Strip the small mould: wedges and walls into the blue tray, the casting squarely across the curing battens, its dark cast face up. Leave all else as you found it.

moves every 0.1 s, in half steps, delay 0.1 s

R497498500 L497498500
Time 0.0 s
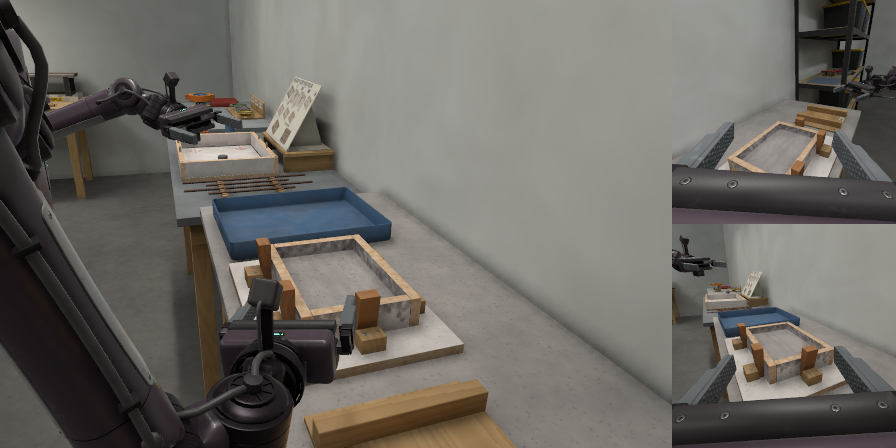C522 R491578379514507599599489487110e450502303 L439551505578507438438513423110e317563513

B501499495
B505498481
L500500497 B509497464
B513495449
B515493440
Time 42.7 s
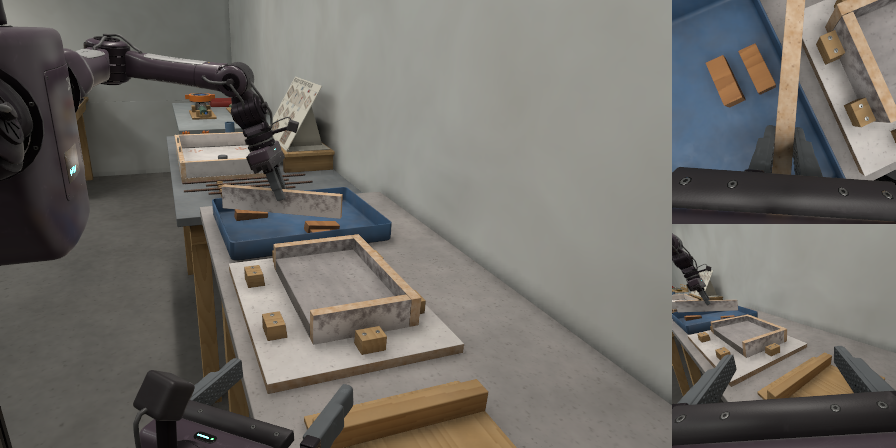C522 R490577343543507590590489458110e428502284 L469596534535593494487499401019e371519535

L485504590501464498500
L484506592500464500500
L485506590500466500500e510492500
L484506584500466500500
L487502570503472500500
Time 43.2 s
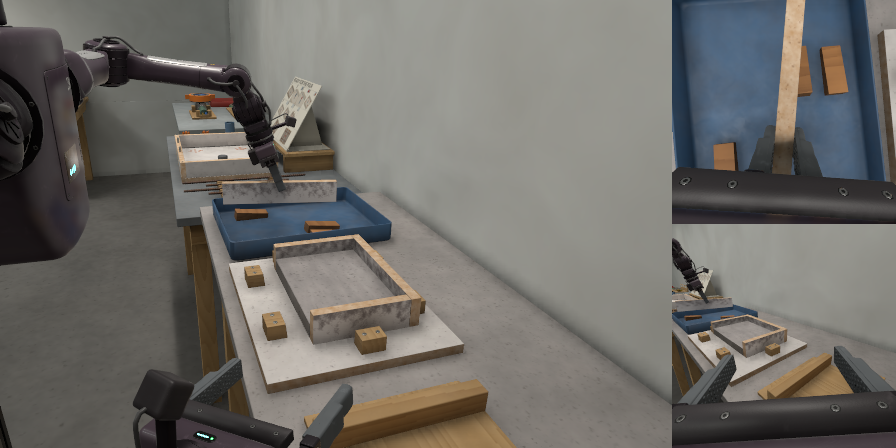C522 R490577344543507590590489458110e428502284 L466598559535594507520499402019e371519535

L489502546502482501500
L494498523500490500500
hold
hold
hold
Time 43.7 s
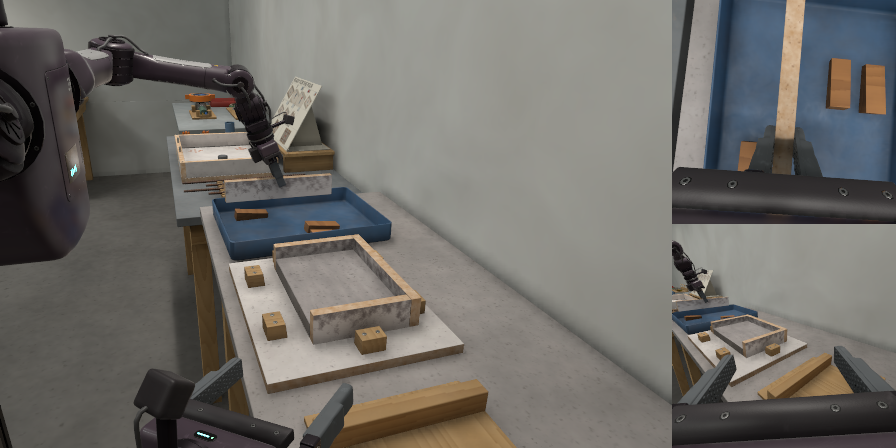C522 R490577344543507590590489458110e428502284 L464599571533594512536499407019e373519535

hold
hold
L498498496
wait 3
L498512499
L498530499501500498500
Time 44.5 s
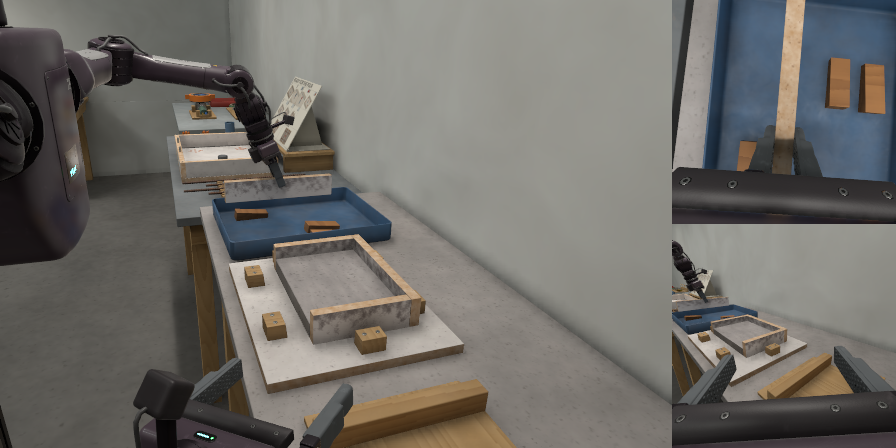C522 R490577344543507590590489458110e428502284 L464599571533594512536500407019e373519535

L498548499
L497556498
L497550498503502500500
L497538498
L497526498500500500500
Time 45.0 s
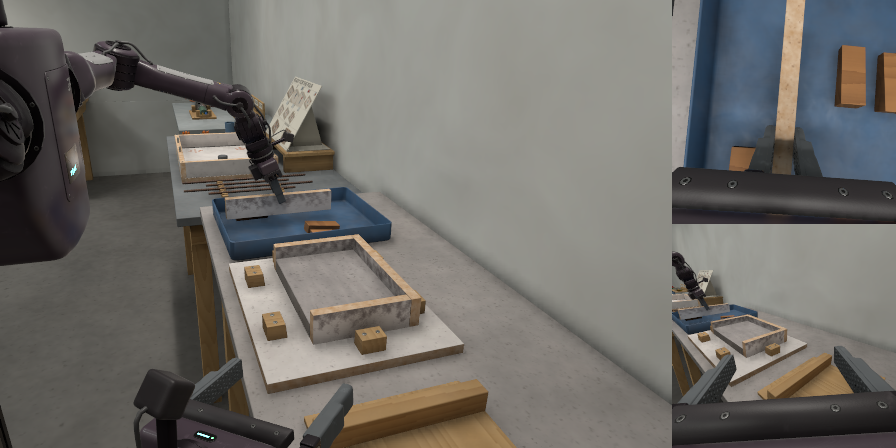C522 R490577344543507590590489458110e428502284 L464612571534593513535500406019e375521536

L498518499500500500517
L500508497
L498500499
hold
hold
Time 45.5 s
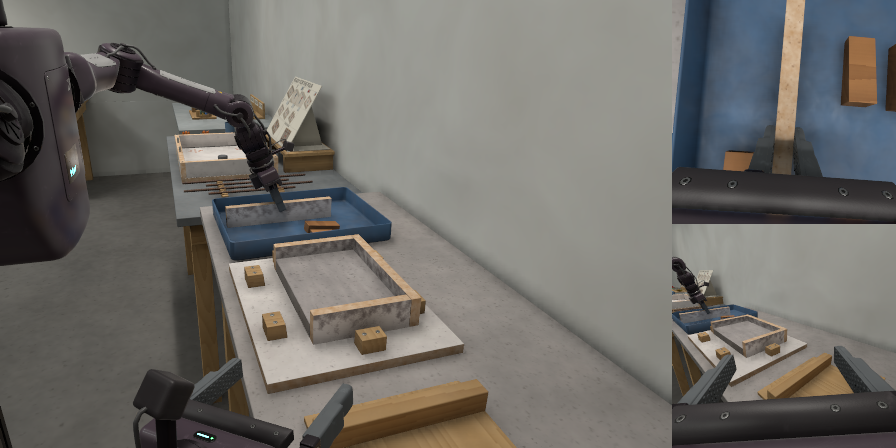C522 R490577343543507590590489458110e428502284 L464617570534593513535501406021e376522536

hold
hold
hold
L498474499
L501448496500502500512
L512426479498508499500
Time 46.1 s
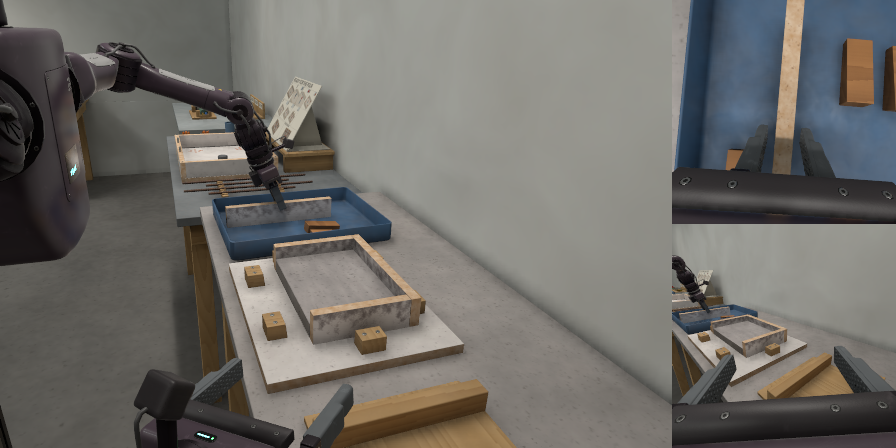C522 R491577344543507590590489458110e428502284 L464613571534593513535501406036e376522536

L525422459500518500500
L539442439500528500500e516476499
L548470426500534500500
L554486421500538500500
L553492420498538499500
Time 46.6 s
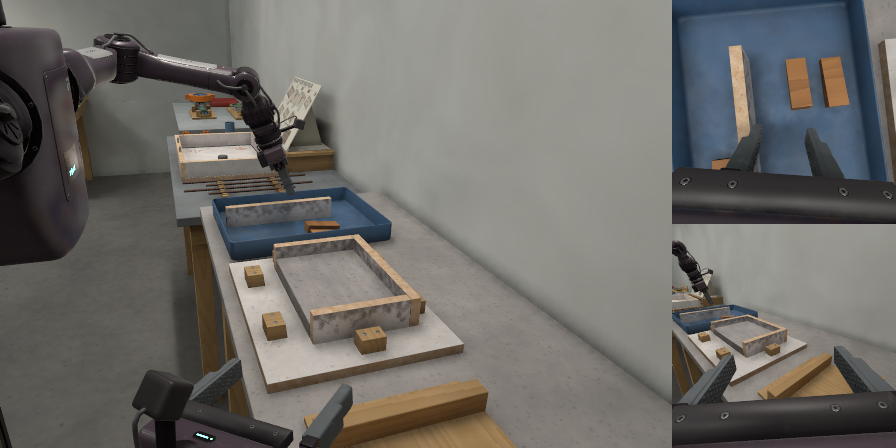C522 R490577343543507590590489458110e428502284 L473599556536593505512501401048e377518535

L550492420498538499500
L548492419500538500500
L550492420500538500500
L550494420498538499500
L550496420498538499500e562486485
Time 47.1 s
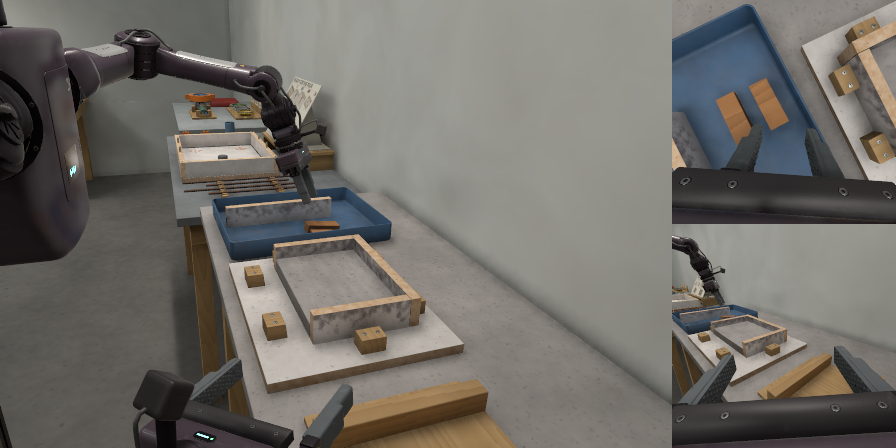C522 R490577343543507590590489458110e428502284 L488597534535593491476500403048e389515534

L549496422498538499500e564484482
L550496423500536500500
L549496422501536498500
L547498420500538497500
L547500420498538499500
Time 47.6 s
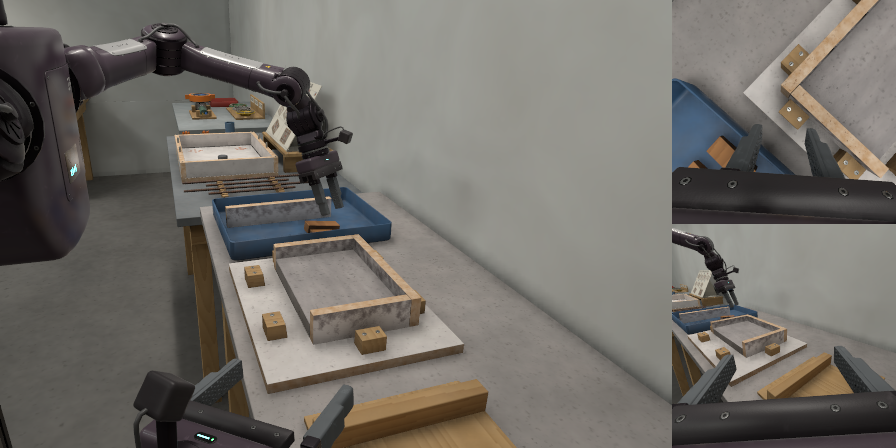C522 R491578343543507590590489458110e428502284 L501597511531593479443500418048e405512529

L549500422498538499500
L547500423500536500500
L547502423500536500500
L547500423498538499500
L545500424498538499500
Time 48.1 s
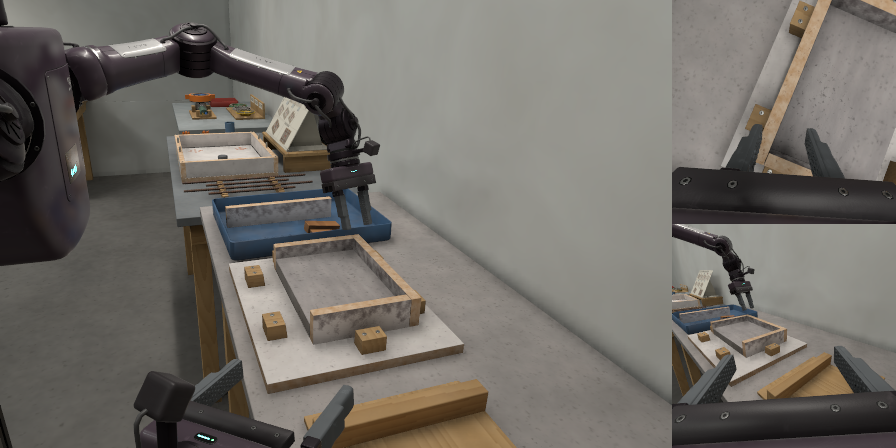C522 R491578343543507590590489458110e428502284 L515597489521593469418500443048e424511517

L541502429501534498500
L535500441501528498500
L525500459498520499500
L511498481498510499500
hold
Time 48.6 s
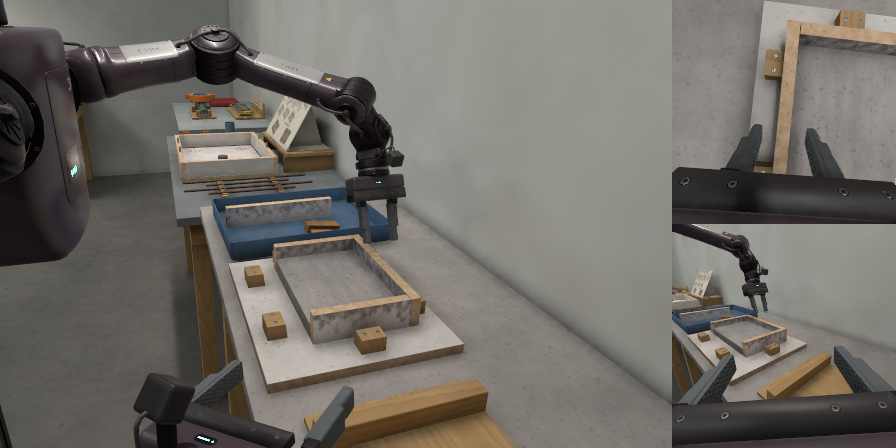C522 R491578343543507590590489458110e428502284 L525598473512593464406500466048e439512500

hold
hold
hold
hold
L497500500
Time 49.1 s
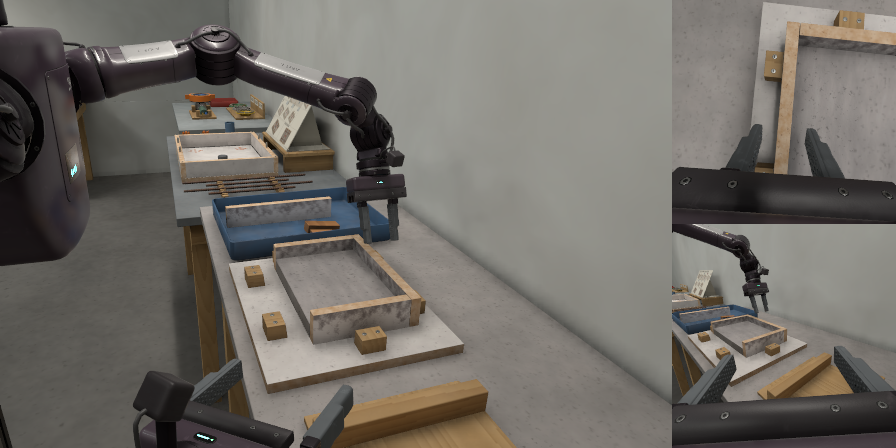C522 R491578343543507590590489458110e428502284 L525598473513593464406500467048e440512499

L495500504
L495500504
hold
hold
hold
L497516493
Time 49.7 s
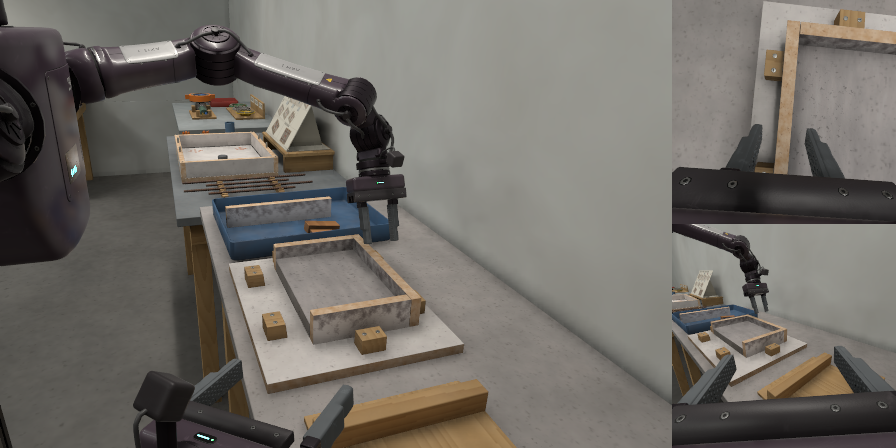C522 R491578343543507590590489458110e428502284 L525598473513593464406500466048e440512499

L499536487500502500500
L500548486
L502550487
L499546492
L497536498501500498500
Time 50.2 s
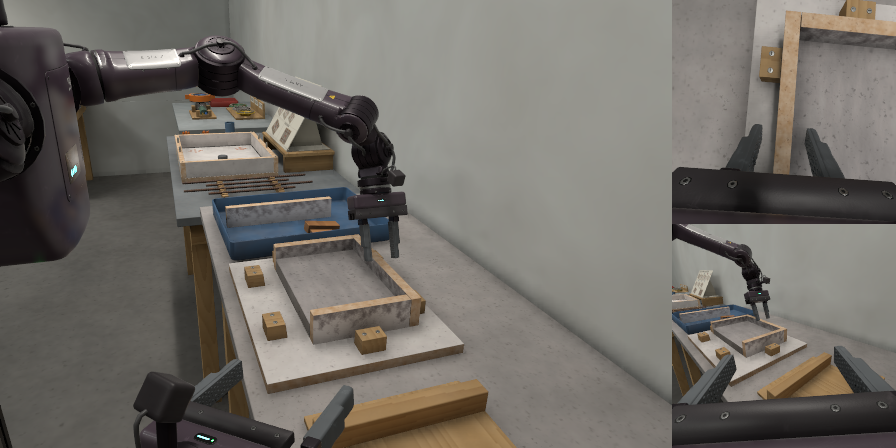C522 R491578343543507590590489458110e428502284 L525608470512593464405500467048e442518497

L496520499
hold
hold
L497498500500500500460
L497498500500500500460
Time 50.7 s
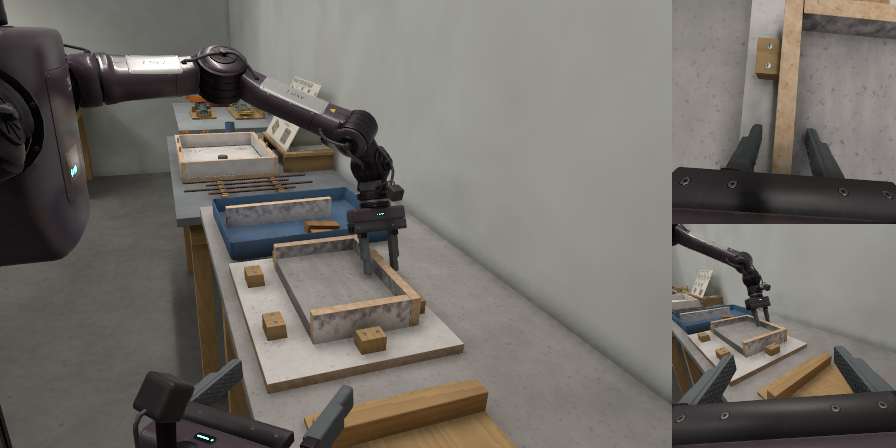C522 R490578343543507590590489458110e428502284 L525613470512593465405500467048e443521496

L496498502500500500460
L496498502
hold
L497498500500500500462
hold
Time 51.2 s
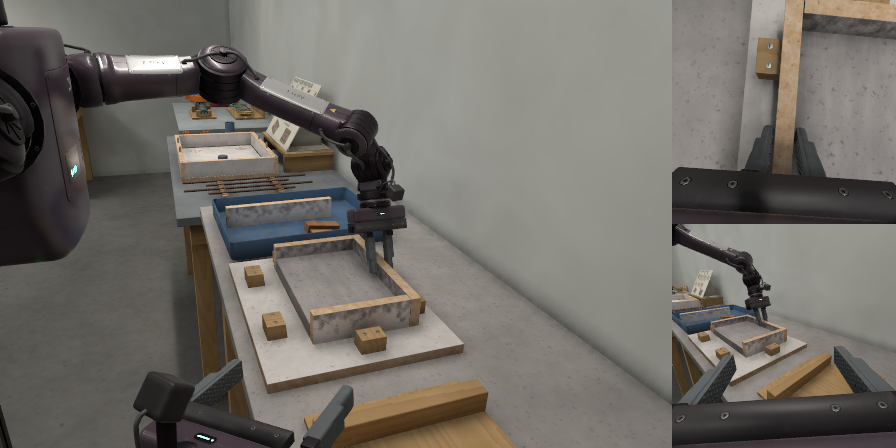C522 R491578343543507590590489458110e428502284 L525613470512593465405500467019e443521496

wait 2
L497490500
L497480500
L497458500
L494436501
L491420506500498500500
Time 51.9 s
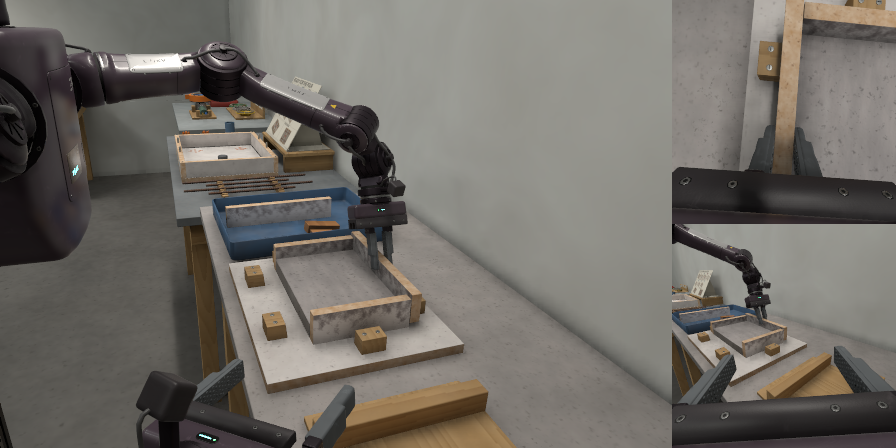C522 R491578343543507590590489458110e428502284 L526609470512593465405500467019e442519496

L487412515500492500500
L473436537500480500500
L458472559500470500500
L451492568497466500500
L453498570498464499500
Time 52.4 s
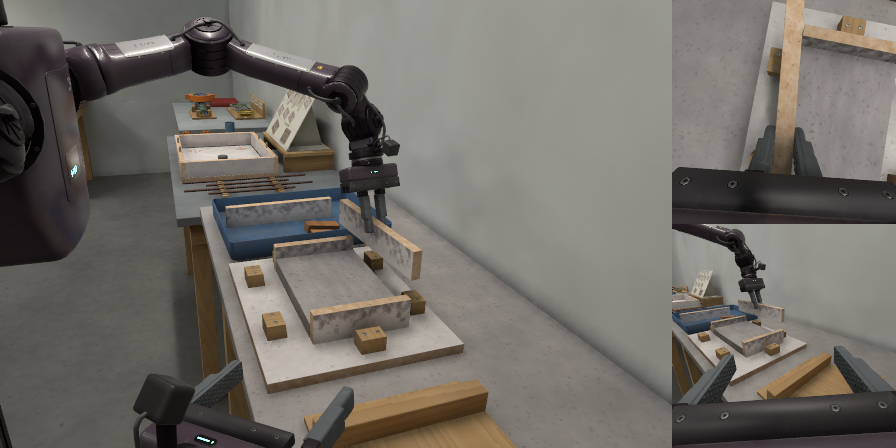C522 R491578343543507590590489458110e428502284 L521593477517593467411500455019e434509507

L453500570500464500500
L454500568500464500500
L452500567500466500500
L451500568500466500500
L452500571499464502500
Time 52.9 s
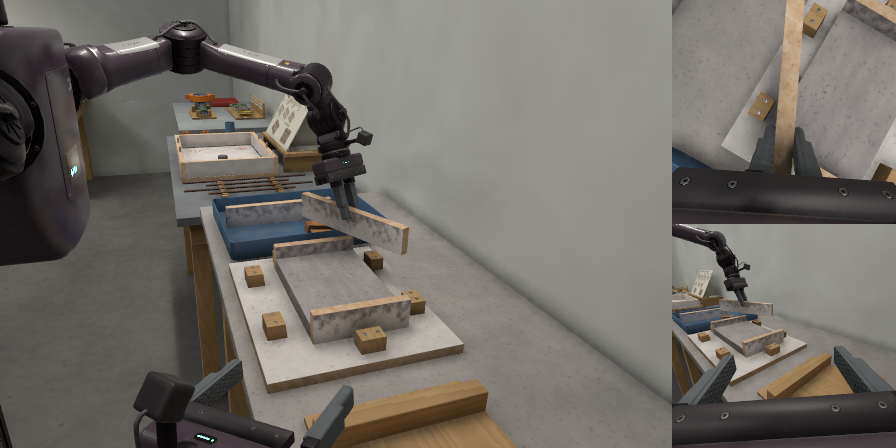C522 R491578343543507590590489458110e428502284 L509593496528593475431500427019e416510523

L452500571499464502500
L453500570500464500500e444504524
L451500568501464498500e444500519
L451500568500466500500e446508518
L451502568500466500500e454512513
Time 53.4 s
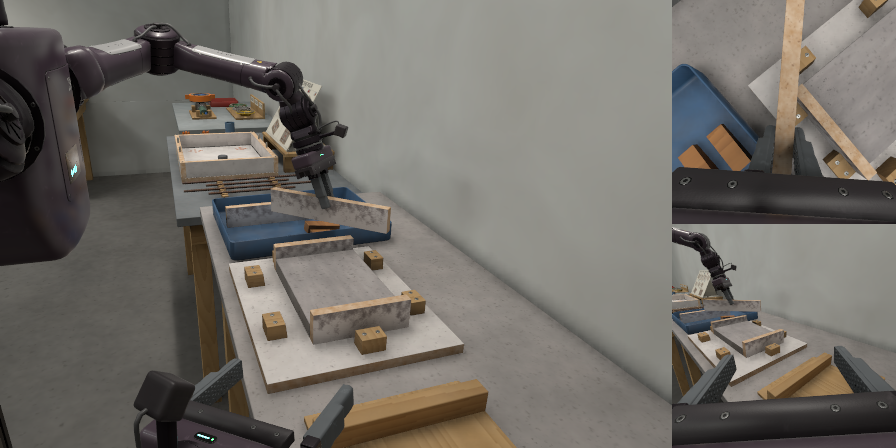C522 R491578343543507590590489458110e428502284 L497594516534593485460500408019e399512531

L451504568500464500500
L451504568500464500500
L450504570500464500500
L451504568500464500500
L451506568500464500500
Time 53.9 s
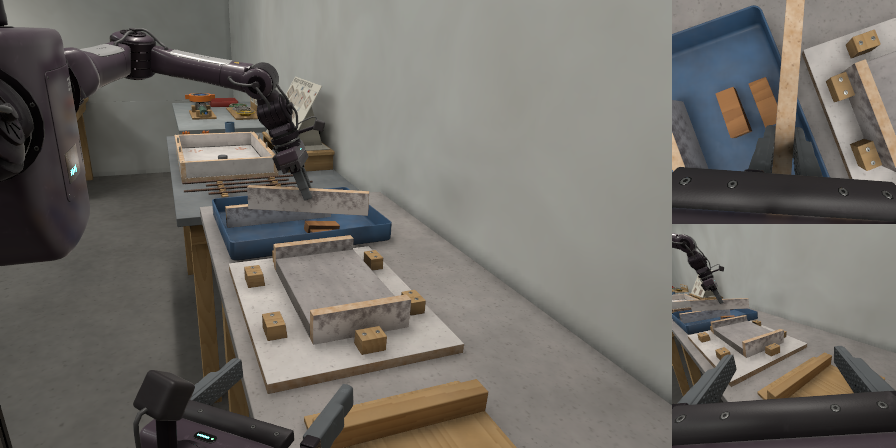C522 R490577343543507590590489458110e428502284 L484595535537593497493500400019e385515535

L451506568502464501500
L452508567502466501500
L455508563500468500500
L461506551500474500500
L472502536501480498500
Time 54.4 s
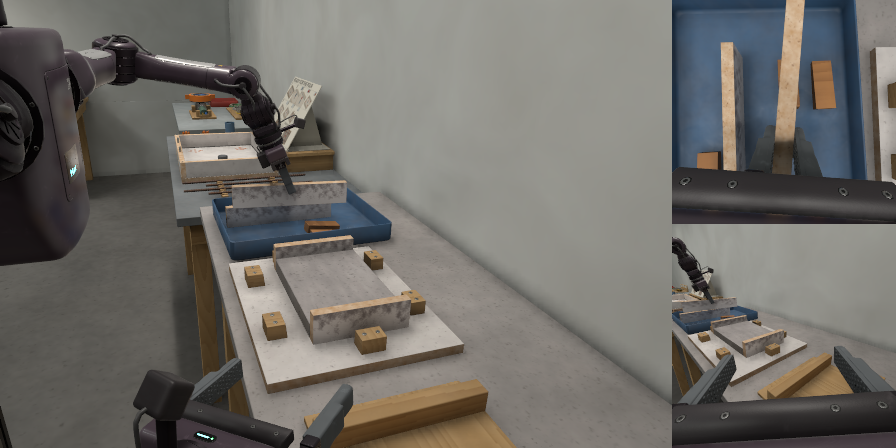C522 R490577343543507590590489458110e428502284 L472598554536593510526500403019e375519535

L484500518
L494498505
L498496499500500500500
L500496497
L500500497
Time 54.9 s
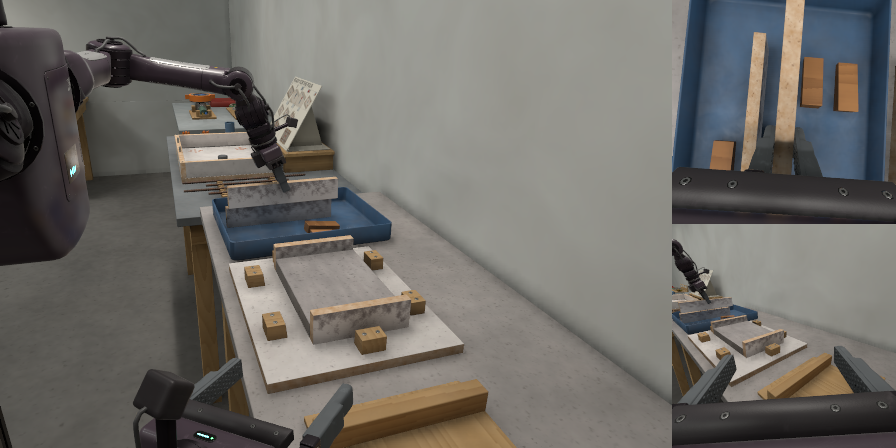C522 R490577344543507590590489458110e428502284 L468599559535593513535500406019e372520535

L498514499
L497530498
L498548496500498500500e514502500
L500558497e519502501
L498550499e522504501
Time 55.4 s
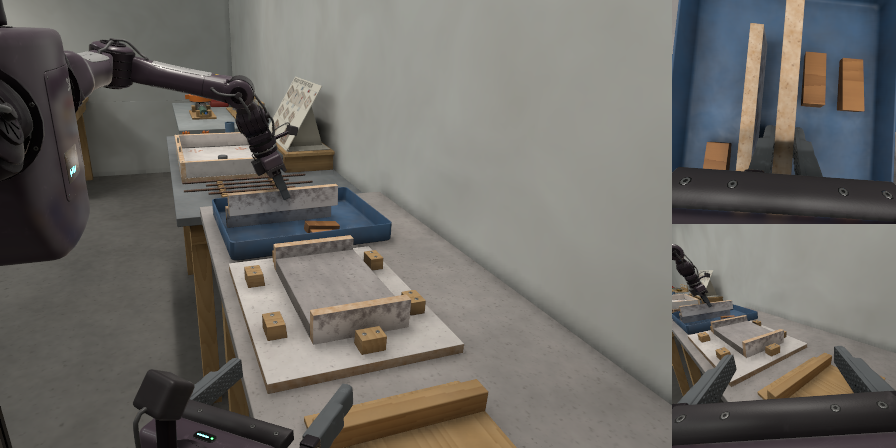C522 R490577344543507590590489458110e428502284 L468606559535593513535500406019e374520535

L497538498
L497526498
L495520497500500500517
L498510499
hold
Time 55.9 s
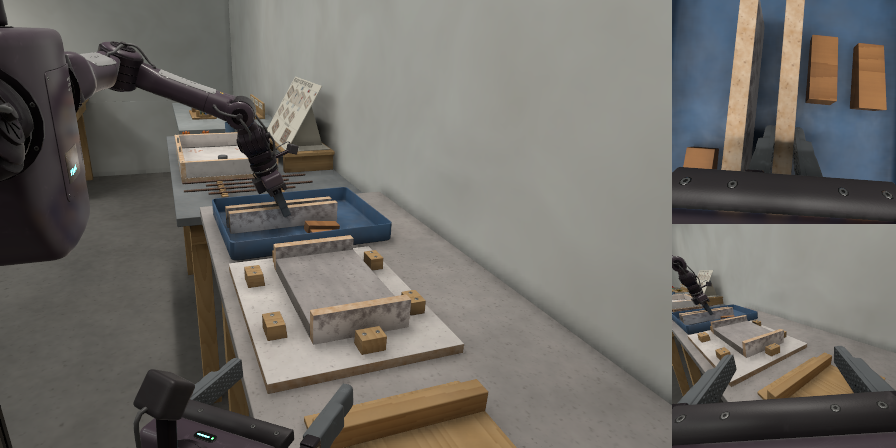C522 R490577344543507590590489458110e428502284 L468616559535593513536500407019e377522536

hold
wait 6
L498498499
hold
hold
L498474499
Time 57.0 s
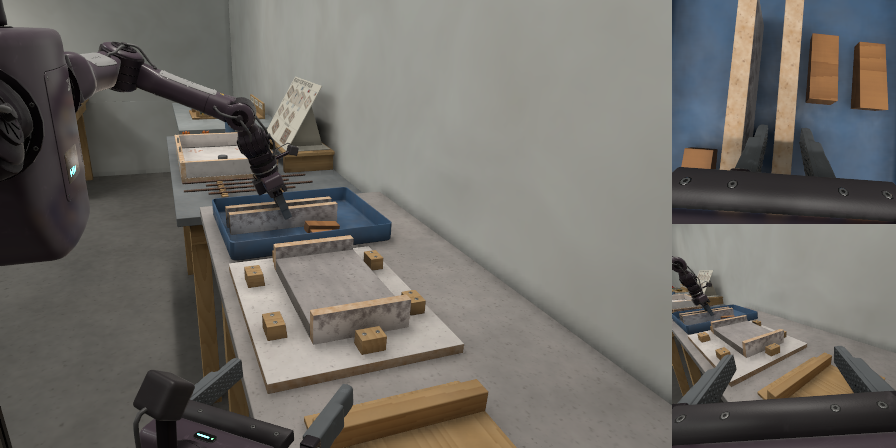C522 R490577343543507590590489458110e428502284 L468617559535593513536500407036e377522536

L499450494500500500512
L504430481
L511422461
L522440435
L530468413
